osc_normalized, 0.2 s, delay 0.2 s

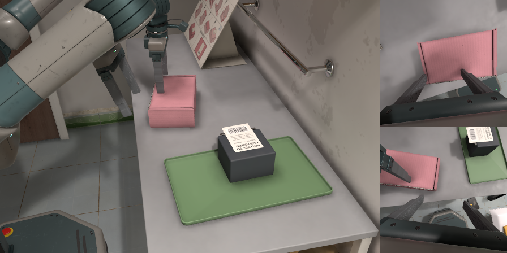R 455 2 861, 28 -15 -95, -35 -93 4, 127. L 585 163 822, 1 4 -100, -34 -94 -5, 109. Base. Camera 364 -959 1412, 22 79 -57, 96 -29 -4

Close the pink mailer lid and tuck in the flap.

[0.189, -0.087, 0.018, 0.037, -0.218, -0.465, -0.90, 0.003, 0.006, 0.020, 0.004, -0.005, 0.000, -0.70, 0.000, 0.000, 0.000]
